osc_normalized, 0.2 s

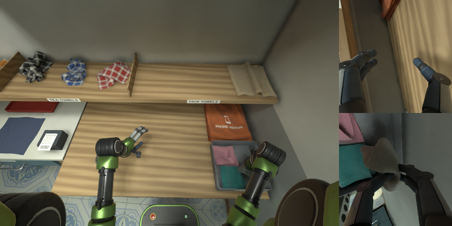R 321 -445 169, 0 -53 -85, -1 -85 53, 5, tips 0 -11 144, 12 11 146, -12 9 147. L 475 141 232, 71 -50 -50, -41 29 -87, 79, tips 0 49 146, 12 -48 147, -12 -47 147. Base. Head 0 54. Camera 105 -1 968, 58 0 -81, 0 -100 0

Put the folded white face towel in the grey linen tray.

[-0.004, -0.025, -0.018, 0.008, -0.001, 0.001, 1.00, 0.000, 0.000, 0.000, 0.000, 0.000, 0.000, 0.000, 0.000, 0.000, 0.000, 0.000, 0.000, 0.000, 0.000, 0.000, -0.26, 0.000, 0.000, 0.000, 0.000, 0.000, 0.000, 0.000, 0.000, 0.000, 0.000, 0.000, 0.000, 0.000, 0.000]
